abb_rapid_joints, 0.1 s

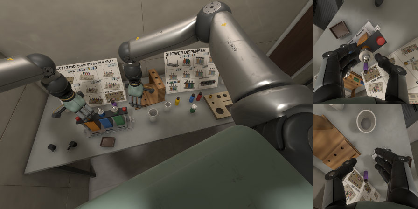R joints 100 22 -117 92 -67 9 18, 550 -123 167, -1 0 -100, -77 63 0, 44, tips 0 -32 145, 23 30 147, 0 30 147, -23 30 147. L joints 99 27 -114 86 -71 9 2, 580 167 181, 0 0 -100, 84 54 0, 44, tips 0 32 145, 23 -30 146, 0 -30 147, -23 -29 147. Torso joints 827. Base. Head -26 55. Camera 122 -31 743, 51 -25 -82, -43 -90 0
T_ROB_R: MoveAbsJ [100.0,22.3,-117.0,91.8,-66.6,8.6,18.4], vmax, fine, tool0;
T_ROB_R: g_MoveTo 44.2;
T_ROB_R: Set_thumb [0.0,-31.8,144.8];
T_ROB_R: Set_index [23.0,30.1,146.9];
T_ROB_R: Set_middle [0.0,30.0,146.7];
T_ROB_R: Set_ring [-23.0,30.1,146.8];
T_ROB_L: MoveAbsJ [98.9,26.6,-113.8,86.5,-70.7,8.9,2.3], vmax, fine, tool0;
T_ROB_L: g_MoveTo 43.7;
T_ROB_L: Set_thumb [0.0,31.6,144.9];
T_ROB_L: Set_index [23.0,-29.6,146.4];
T_ROB_L: Set_middle [0.0,-29.9,146.8];
T_ROB_L: Set_ring [-23.0,-29.4,146.6];
Set_torso [827.3];
Set_base [0.0,0.0,0.0];
Set_head [-25.6,55.0];

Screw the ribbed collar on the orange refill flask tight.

T_ROB_R: MoveAbsJ [100.0,22.4,-117.0,91.8,-66.7,8.6,18.4], vmax, fine, tool0;
T_ROB_R: g_MoveTo 43.9;
T_ROB_R: Set_thumb [0.0,-32.0,144.6];
T_ROB_R: Set_index [23.0,30.4,146.9];
T_ROB_R: Set_middle [0.0,29.8,146.7];
T_ROB_R: Set_ring [-23.0,30.6,146.7];
T_ROB_L: MoveAbsJ [99.1,26.6,-113.8,86.5,-70.8,9.1,28.9], vmax, fine, tool0;
T_ROB_L: g_MoveTo 43.5;
T_ROB_L: Set_thumb [0.0,31.1,144.8];
T_ROB_L: Set_index [23.0,-30.3,145.8];
T_ROB_L: Set_middle [0.0,-29.9,147.0];
T_ROB_L: Set_ring [-23.0,-29.3,146.1];
Set_base [0.1,0.0,0.0];
